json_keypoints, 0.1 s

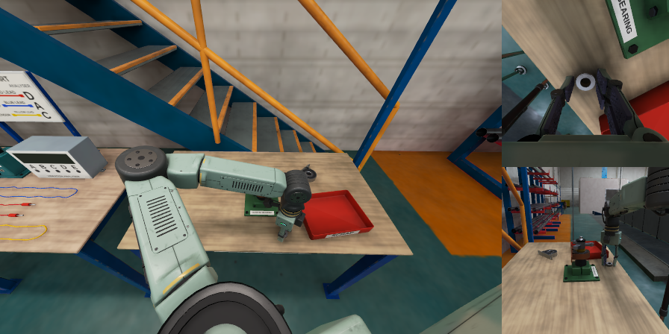R 463 -235 22, 0 0 -100, 64 -77 0, 39. Base. Camera 234 -28 602, 69 -25 -68, -34 -94 0
{"arm": {"points": [463.6, -235.2, 141.7, 444.5, -212.7, 21.7, 482.2, -257.6, 21.6]}, "base": [0.0, 0.0, 0.000]}

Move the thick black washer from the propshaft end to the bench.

{"arm": {"points": [463.7, -235.2, 149.7, 442.2, -210.0, 29.7, 484.5, -260.3, 29.6]}}
